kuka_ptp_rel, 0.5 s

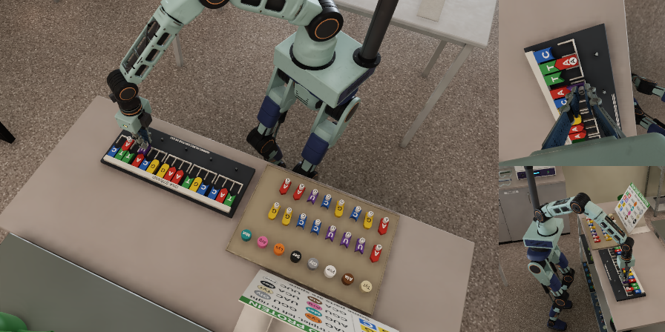R joints 29 56 12 77 -14 48 56, 584 -222 71, 0 0 -100, -93 -36 0, 13. Torso joints 414. Base. Camera 857 513 1188, -36 -33 -87, -71 71 2

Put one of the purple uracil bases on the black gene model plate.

PTP_REL {A1 -0.29, A2 1.29, A3 -0.29, A4 -0.51, A5 -0.06, A6 -0.81, A7 0.08}
GRIP(7.5)
